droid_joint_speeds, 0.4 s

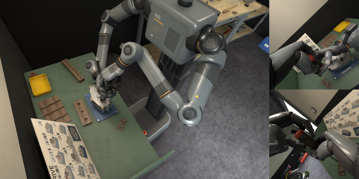R joints 17 49 -58 94 -14 43 140, 419 -7 1089, -49 87 1, 87 49 -1, 4, tips 17 37 123, 24 57 125, 6 57 125, -14 57 121. L joints 48 37 -68 133 23 -96 79, 433 -32 1139, -1 0 -100, -98 21 1, 26, tips 17 -24 123, 25 -66 124, 6 -67 124, -13 -40 66. Torso joints 843. Base. Camera 698 392 1807, -42 -39 -82, -77 62 10

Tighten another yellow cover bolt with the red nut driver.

[0.00, 0.00, 0.01, -0.01, 0.01, 0.02, 0.00, 0.96, 0.000, 0.000, 0.000, 0.000, 0.000, 0.000, 0.000, 0.000, 0.000, 0.000, 0.000, 0.000, 0.06, 0.54, 0.21, 0.03, 1.00, 1.29, -1.82, 0.91, 0.003, -0.010, -0.001, -0.002, 0.012, -0.001, 0.000, 0.009, -0.002, 0.000, 0.000, -0.006, 0.000, 0.000, 0.000, 0.000]
